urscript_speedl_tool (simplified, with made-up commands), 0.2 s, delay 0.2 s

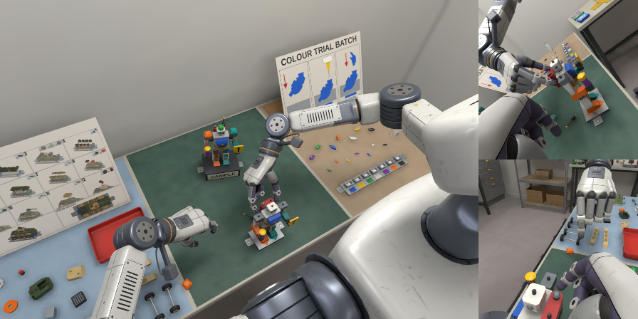R 117 805 472, 28 81 -52, -85 -4 -53, 39, tips 15 10 124, 15 84 126, 6 44 71, -10 40 62, -22 40 56. L -52 808 366, 21 97 15, -79 26 -56, 25, tips 14 -19 124, 15 -75 125, 6 -43 74, -10 -40 66, -21 -39 59. Base. Camera 960, 4 79 61, 100 -5 0

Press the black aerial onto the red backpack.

right: speedl(in_tool([0.000, 0.000, 0.000, 0.00, 0.00, 0.00]), a=5)
right: rq_move(65)
right: set_thumb([-0.001, -0.029, -0.006])
right: set_index([-0.001, 0.017, -0.008])
right: set_middle([0.000, 0.000, 0.006])
right: set_ring([0.000, 0.000, 0.005])
right: set_little([0.000, 0.000, 0.000])
left: speedl(in_tool([0.000, 0.000, 0.000, 0.00, 0.00, 0.00]), a=5)
left: rq_move(188)
left: set_thumb([0.000, 0.000, 0.000])
left: set_index([0.000, 0.000, 0.000])
left: set_middle([0.000, 0.000, 0.000])
left: set_ring([0.000, 0.000, 0.000])
left: set_little([0.000, 0.000, 0.000])
set_base([0.000, 0.000, 0.00])
